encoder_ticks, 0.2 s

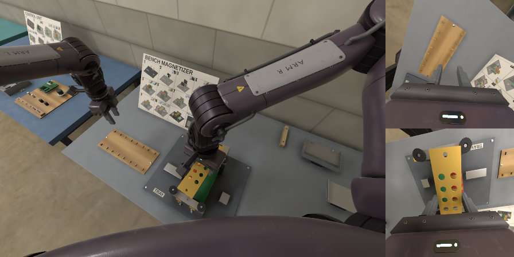R joints 112 24 -113 129 -67 7 53, 328 -65 1011, 0 0 -100, 66 75 0, 56. L joints 110 30 -133 74 -63 26 -148, 589 269 1002, 0 0 -100, 98 -19 0, 36. Torso joints 807. Base. Camera 130 -7 1508, 58 -7 -81, -12 -99 0
3322,2318,757,3510,1287,2125,2652,56,3305,2391,534,2886,1329,2339,362,36,807,0,0,2048

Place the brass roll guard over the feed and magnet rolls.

3295,2288,734,3507,1312,2084,2625,53,3306,2391,534,2886,1329,2339,362,36,807,0,0,2048
